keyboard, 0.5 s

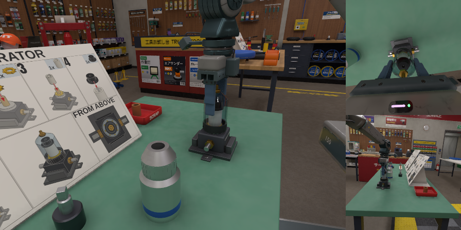R 98 167 459, 1 100 0, 54 0 84, 57. Camera 1085, -1 38 93, 100 3 0

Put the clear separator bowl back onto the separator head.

> r1 e59 j1 x11
